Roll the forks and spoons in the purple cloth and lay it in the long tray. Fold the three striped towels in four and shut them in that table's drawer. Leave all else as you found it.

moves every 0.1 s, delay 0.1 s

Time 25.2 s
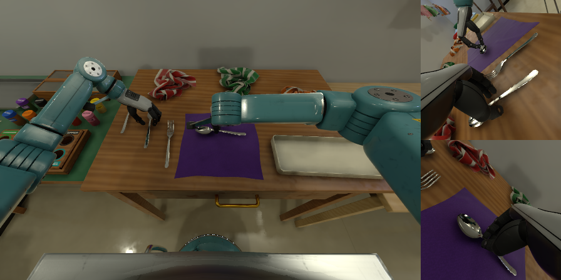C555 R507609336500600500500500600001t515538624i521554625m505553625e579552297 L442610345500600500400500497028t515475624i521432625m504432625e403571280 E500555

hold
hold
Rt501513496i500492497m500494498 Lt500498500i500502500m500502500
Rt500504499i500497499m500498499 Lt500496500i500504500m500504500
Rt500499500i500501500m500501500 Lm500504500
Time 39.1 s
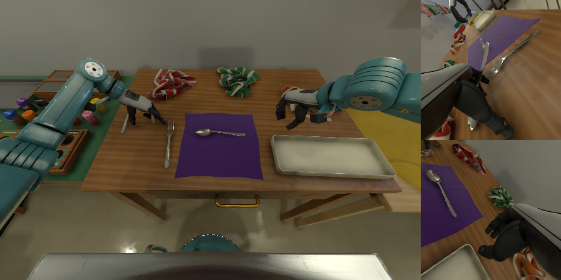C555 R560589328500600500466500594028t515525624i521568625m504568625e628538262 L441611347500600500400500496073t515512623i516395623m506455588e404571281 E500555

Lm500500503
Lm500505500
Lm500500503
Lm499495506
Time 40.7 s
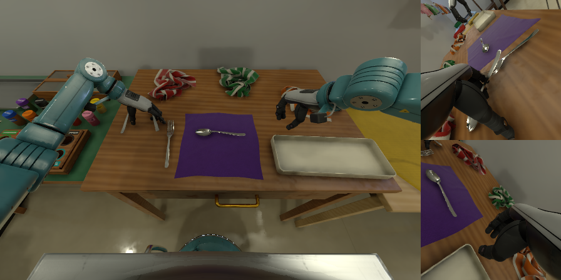C555 R560589328500600500466500594028t515525624i521568625m504568625e628538261 L441611347500600500400500496082t515512623i516394623m505437611e404571281 E500555

Lm500492503
Lm501491503
Lm501491503
Lm500491502
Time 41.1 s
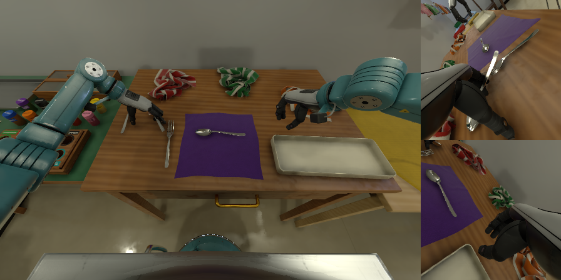C555 R560589328500600500466500594028t515525624i521568625m504568625e628538261 L441611347500600500400500496087t515512623i516394623m504427616e404571281 E500555

Lm500491502
Lm500491502
hold
Lm500495502
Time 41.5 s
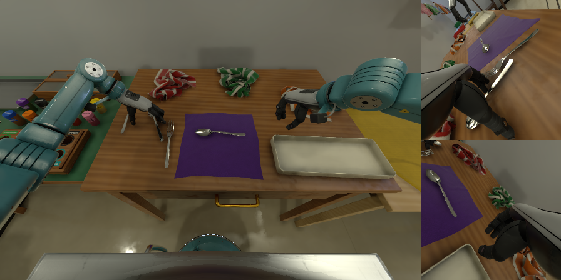C555 R560589328500600500466500594028t515525624i521568625m504568625e628538262 L441611347500600500400500496093t515512623i516394623m504416619e404571281 E500555

Lm500496502
Lm500496502
Lm500496501
Lm500496501
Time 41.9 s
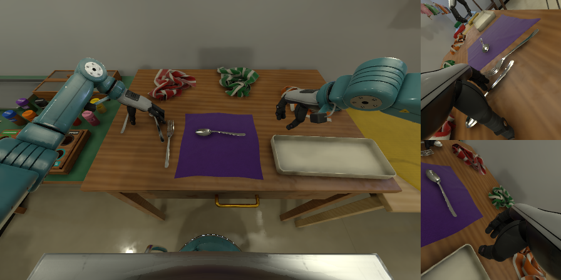C555 R560589328500600500466500594028t515525624i521568625m504568625e628538262 L441611347500600500400500496095t515512623i516394623m504410622e404571281 E500555

Lm500497501
Lm500497501
Lm501497501
L499500500m501497501
L496500500m500498501
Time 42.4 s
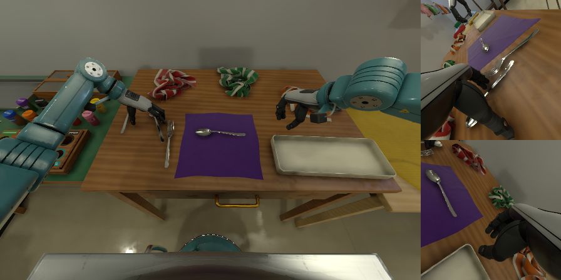C555 R560589328500600500466500594028t515525624i521568625m504568625e628538262 L441611347500600500400500496096t515512623i516394623m504405623e404571281 E500555

L493501500m500498501
L491501500m500498501
L491500500m500498501
L494500500
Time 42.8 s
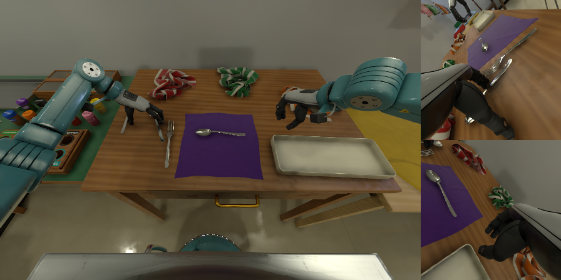C555 R560589328500600500466500594028t515525624i521568625m504568625e628538262 L439611347500600500400500496096t516512623i516394623m504402625e403570281 E500555

hold
hold
hold
hold
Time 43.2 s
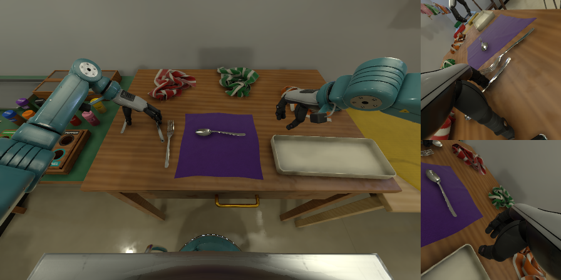C555 R560589328500600500466500594028t515525624i521568625m504568625e628538262 L437611347500600500400500496096t516512623i516394623m503400625e403570281 E500555

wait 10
L503496499
L505492499
L507487499500496500500
L509483500500492500500
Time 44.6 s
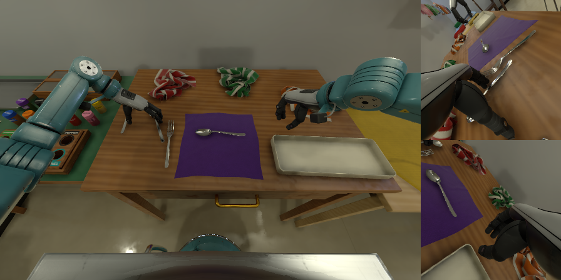C555 R560589328500600500466500594028t515525624i521568625m504568625e628538262 L439609346500600500400500496096t516512623i516394623m503400625e403570281 E500555

L509480501500489500500
L508480502500488500500
L505484503500490500500
L503490503500493500500
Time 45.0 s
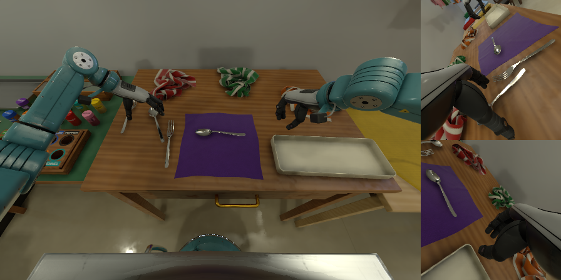C555 R560589328500600500466500594028t515525624i521568625m504568625e628538262 L442601347500600500402500480096t516512623i516394623m503400625e401569280 E500555

L501495502
hold
hold
hold
Li499502501m501544481
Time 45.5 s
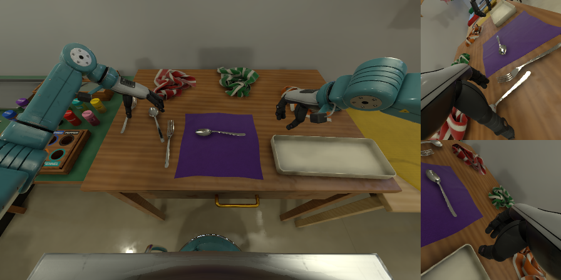C555 R560589328500600500466500594028t515525624i521568625m504568625e628538262 L443599348500600500403500476096t516512623i516394623m503400625e401569280 E500555

Li500501501m502556452
Li499500500m503543454
hold
hold
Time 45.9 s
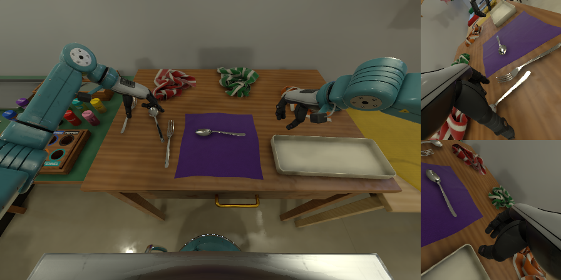C555 R560589328500600500466500594028t515525624i521568625m504568625e628538262 L443599348500600500403500476072t516512623i516396624m506455584e401569280 E500555

Lm500500496
hold
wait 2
Lt499492501i500505501
Lt499486501i500511501
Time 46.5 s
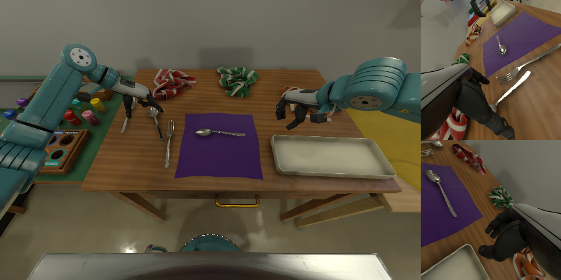C555 R560589328500600500466500594028t515525624i521568625m504568625e628538262 L443599348500600500403500476071t516512623i515396624m506456575e401569280 E500555

Lt500486499i500512500
Lt500488494
Lt500489488i500508490
Lt501489485i501511483
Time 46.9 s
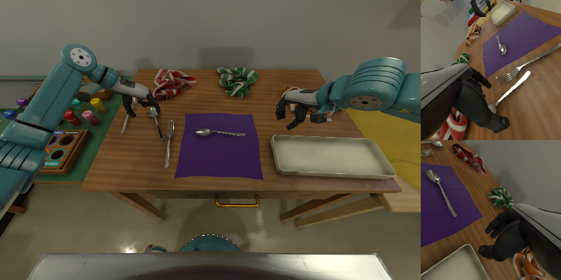C555 R560589328500600500466500594028t515525624i521568625m504568625e628538262 L443599348500600500403500476048t515495622i515410625m506456575e401569280 E500555

Lt501490488i501510484
Lt501488493i501509491
Lt501490498i501510498
Lt501495499i501505500
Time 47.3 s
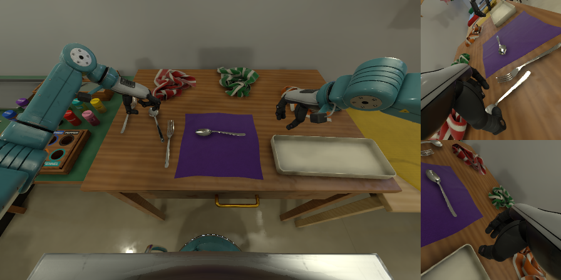C555 R560589328500600500466500594028t515525624i521568625m504568625e628538262 L443599348500600500403500476027t516481607i516424608m506456575e401569280 E500555

Lt500499500i500505500
Li501504500
hold
Lt500497500i500502500
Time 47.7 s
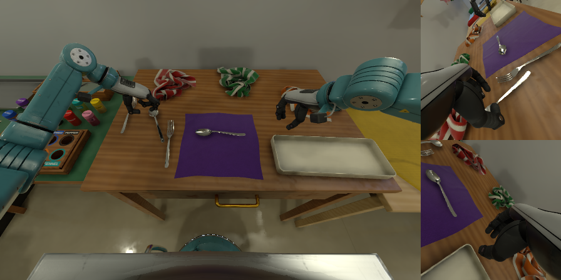C555 R560589328500600500466500594028t515525624i521568625m504568625e628538262 L443599348500600500403500476018t517476607i517431608m506456575e401569280 E500555

Lt500499499i500502499m500500499
Lt500496498i500504498m500500498
Lt501498500i499500500m500501500
Lt500498500i500502500m500501500
Lt501500501i500498501m500500501
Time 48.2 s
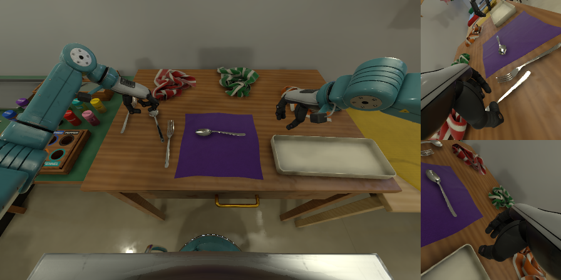C555 R560589328500600500466500594028t515525624i521568625m504568625e628538262 L443599348500600500403500476012t517473606i518435607m506456573e401569280 E500555

hold
hold
L502503503500498500500
L505507506500496500500
L507512509500494500500
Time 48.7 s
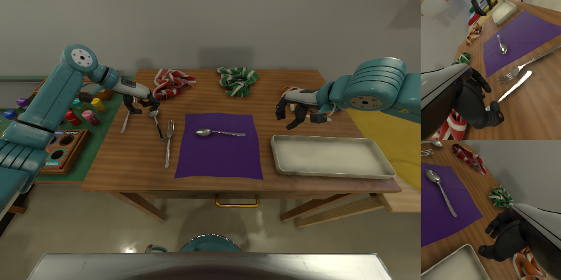C555 R560589328500600500466500594028t515525624i521568625m504568625e628538262 L443600348500600500403500474013t518473607i518433608m506457574e401569280 E500555

L508516510500493500500
L507518509500492500500
L504519506501492500500
L502520503501495500500
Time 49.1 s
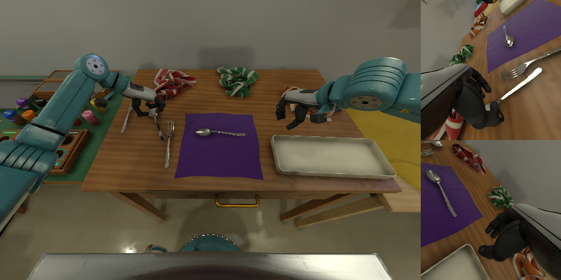C555 R560589328500600500466500594028t515525624i521568625m504568625e628538261 L446606352500600500407500464013t518473607i518433608m506457574e404571280 E500555

L501520501
L500516500
L500511500
L500505500
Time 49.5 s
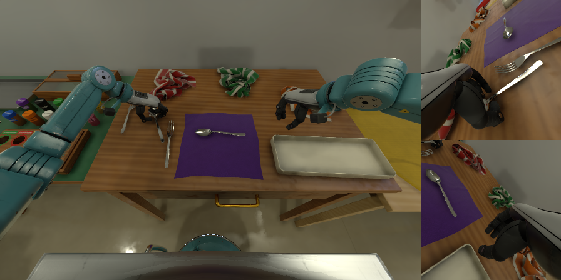C555 R560589328500600500466500594028t515525624i521568625m504568625e628538261 L446614353500600500408500461013t518473607i518433608m506457574e405575279 E500555

hold
hold
Lt500497500i500503500
Lt500495500i500505500
Li500505500
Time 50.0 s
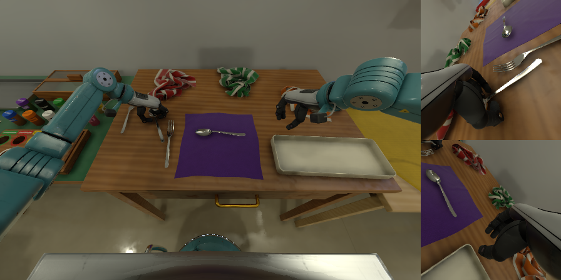C555 R560589328500600500466500594028t515525624i521568625m504568625e628538262 L447614353500600500408500462011t518472607i518435608m506457574e405575278 E500555

Lt500497500i501505500
Li501505500
Lt500498500i501505500
Lt500498500i500505500
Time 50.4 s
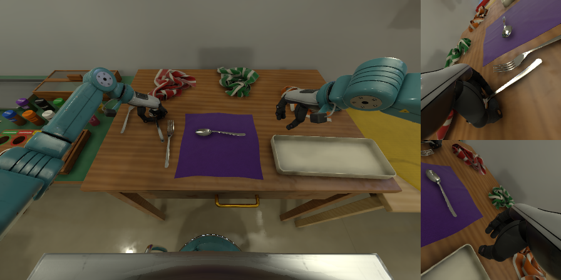C555 R560589328500600500466500594028t515525624i521568625m504568625e628538262 L447614353500600500408500462004t518467607i519441608m506457574e405575278 E500555

Lt500497500i500505500
Lt500497500i500505500
Lt500497500i501504500
Lt500501499i500501499
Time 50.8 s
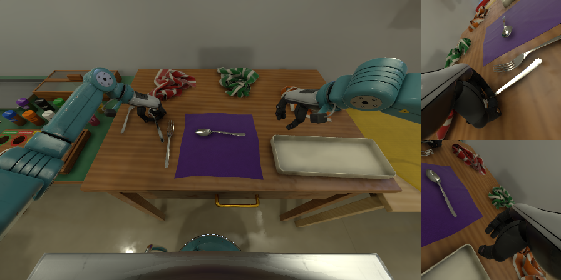C555 R560589328500600500466500594028t515525624i521568625m504568625e628538262 L447614353500600500408500462000t518465607i519446609m506457574e405575278 E500555

Lt500498498i500503498m500500499
Lt501496497i501504497m500500497
Lt501495497i501505497
Lt501494498i501506497m500500497
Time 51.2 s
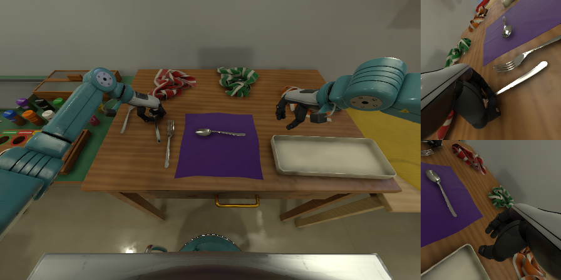C555 R560589328500600500466500594028t515525624i521568625m504568625e628538261 L447614353500600500408500462000t518464606i519447608m506457572e405575278 E500555

Lt500495498m500500497
Lm500500497
Lm500500497
Lm500500497
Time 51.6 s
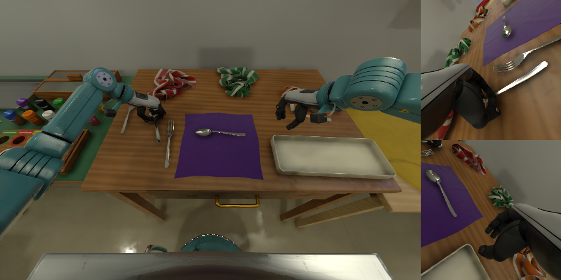C555 R560589328500600500466500594028t515525624i521568625m504568625e628538261 L447614353500600500408500462000t518464606i519448608m506456569e405575278 E500555

hold
L500498500t501495498m500500497
L500496500
L500493500
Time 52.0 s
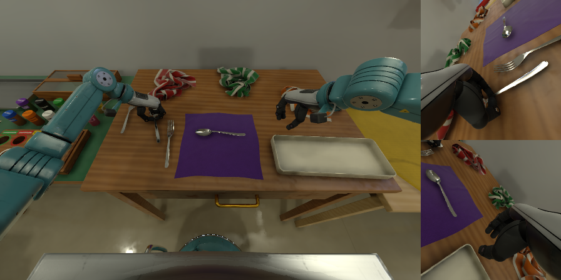C555 R560589328500600500466500594028t515525624i521568625m504568625e628538261 L447614353500600500408500462000t518464606i519448608m507456565e405575278 E500555

L500491500m500499498
L500490500
L500490500
L500490500
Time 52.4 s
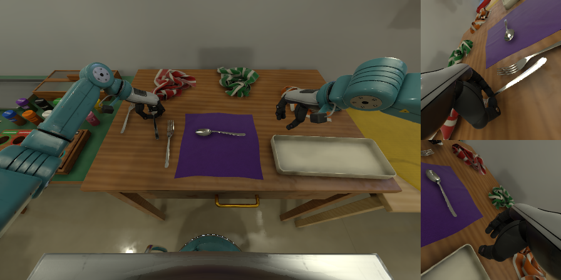C555 R560589328500600500466500594028t515525624i521568625m504568625e628538261 L447610353500600500408500461000t518464606i519448608m507455563e404574279 E500555

L500490500
L500490500
L500491500
L500493500
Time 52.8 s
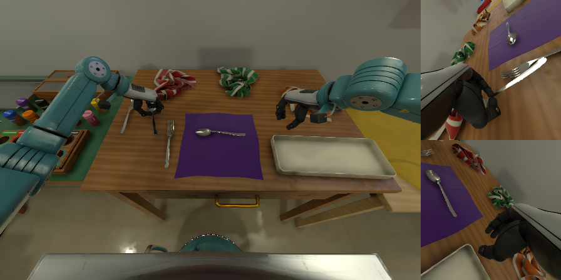C555 R560589328500600500466500594028t515525624i521568625m504568625e628538261 L447606353500600501408500461000t518464606i519448608m507455563e404573280 E500555

L500495500
hold
L500499500
hold
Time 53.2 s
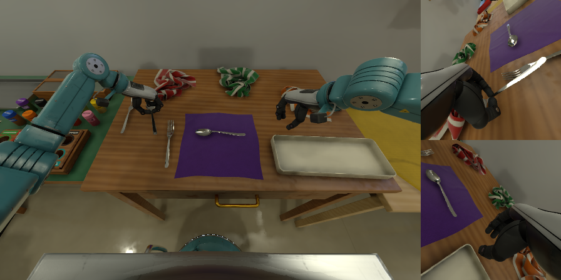C555 R560589328500600500466500594028t515525624i521568625m504568625e628538261 L447604353500600500408500461000t518464606i519448608m507455563e404572280 E500555

hold
L504499498500497500500
L509498496500494500500
L514496493500490500500
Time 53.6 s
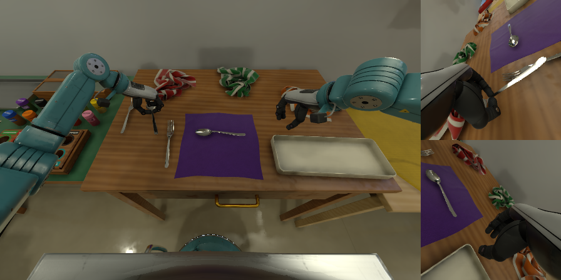C555 R560589328500600500466500594028t515525624i521568625m504568625e628538261 L448604352500600500409500459000t518464606i519448608m507455563e404572280 E500555

L517495491500487500500
L519495491500486500500
L520497491500486500500
L520498491500487499500
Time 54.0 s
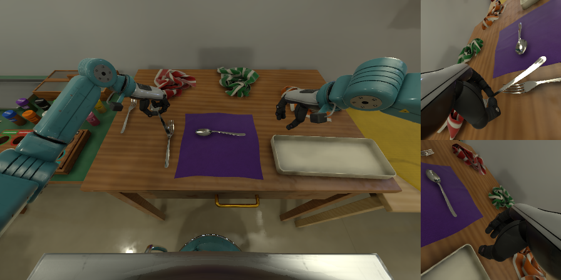C555 R560589328500600500466500594028t515525624i521568625m504568625e628538262 L455602349500600501418500443000t518464606i519448608m507455563e403575277 E500555

L520499492500487499500e502505498
L520499493499486500500
L520499493499486500500
L521500493500486500500
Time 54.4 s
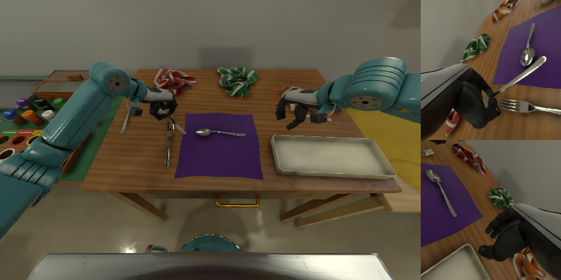C555 R560588328500600500466500594028t515525624i521568625m504568625e628538261 L463602345500600500431500428000t518464606i519448608m507455563e404577276 E500555

L521501494500486500500
L520501494500486500500
L520500494500487500500
L520501494500487500500
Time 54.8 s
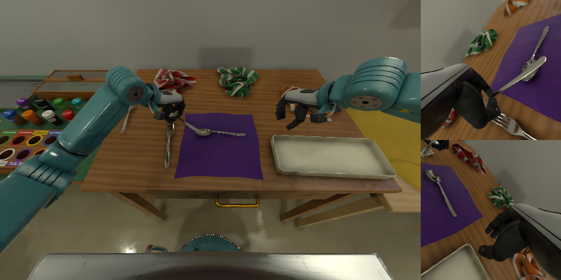C555 R560588328500600500466500594028t515525624i521568625m504568625e628538261 L472602343500600500447500415000t518464606i519448608m507455563e409581276 E500555

L521501494500486500500
L521501494500486500500
L521501494500486501500
L521502495500486501500
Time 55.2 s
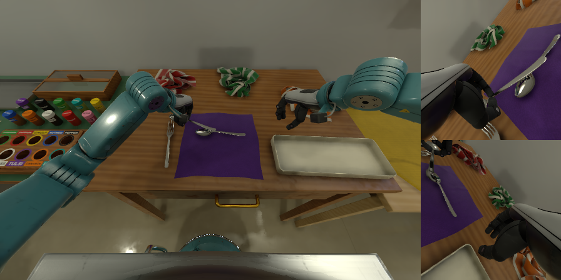C555 R560588328500600500466500594028t515525624i521568625m504568625e628538261 L481602340500600500466500406000t518464606i519448608m507455563e417584278 E500555

L522502496500486500500
L522503496500487500500
L523503495500487500500e523499506
L524502496500486500500e522494509
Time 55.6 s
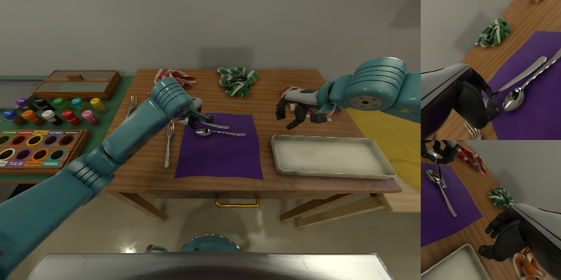C555 R560588328500600500466500594028t515525624i521568625m504568625e628538261 L490604338500600500485500401000t518464606i519448608m507455563e428586280 E500555

L524504497500487501500e525495508
L526510497500489501500e527500503
L526516498500492500500
L517517498
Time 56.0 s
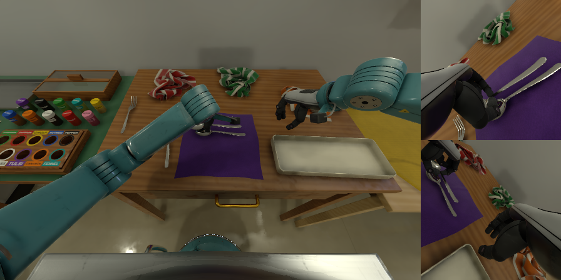C555 R560589328500600500466500594028t515525624i521568625m504568625e628538261 L501607337500600500503500400000t518464606i519448608m507455563e438585282 E500555

L507514499500498500500
L501508500
hold
hold
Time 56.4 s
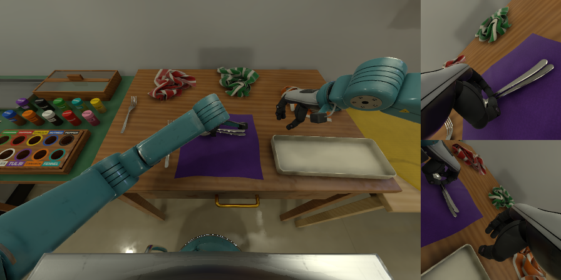C555 R560589328500600500466500594028t515525624i521568625m504568625e628538261 L504612337500600500506500400000t518464606i519448608m507455563e443586281 E500555

hold
Lt501498499i501503498
Lt499500500i500501500
Lt500501500i500499500
Lt500501500i500498500
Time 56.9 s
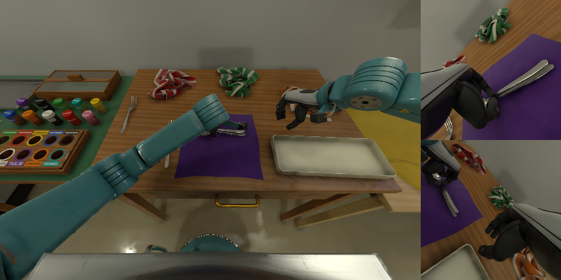C555 R560589328500600500466500594028t515525624i521568625m504568625e628538261 L504612337500600500506500400000t518465606i519448608m507455563e443586281 E500555

Lt501502500i500498500
Lt500503500i499497499
Lt499508500i498489499m500501504
Lt499508500i498488500m500501507
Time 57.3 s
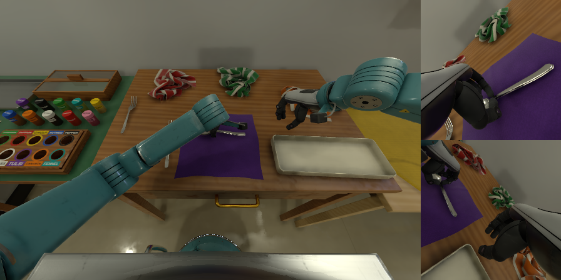C555 R560589328500600500466500594028t515525624i521568625m504568625e628538261 L504612337500600500506500400002t518467606i519445608m507455563e443586281 E500555

Lt500504500m500502507
Lm500500506
Lm500500504
Lt500499500m500499503
